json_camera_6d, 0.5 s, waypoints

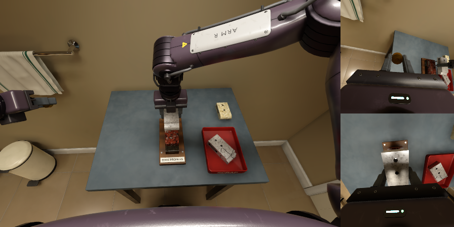R 4 6 598, 3 57 82, 100 -5 0, 56. L -375 -33 456, 15 -13 98, 96 -21 -17, 29. Base. Head -2 53. Camera 633, 0 -60 -80
{"right": {"position": [0.004, 0.006, 0.598], "rotation": [-0.041, -0.819, 0.572, 0.999, -0.049, 0.002], "gripper": 0.056}, "left": {"position": [-0.375, -0.033, 0.456], "rotation": [-0.229, -0.969, -0.091, 0.962, -0.211, -0.174], "gripper": 0.029}, "base": [0.000, 0.000, 0.000], "head": [-0.036, 0.925]}

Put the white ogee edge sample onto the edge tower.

{"right": {"position": [0.003, 0.010, 0.604], "rotation": [-0.041, -0.815, 0.578, 0.999, -0.044, 0.009], "gripper": 0.046}, "left": {"position": [-0.375, -0.032, 0.456], "rotation": [-0.228, -0.969, -0.092, 0.962, -0.210, -0.173], "gripper": 0.000}, "base": [0.000, 0.000, 0.000], "head": [-0.035, 0.925]}
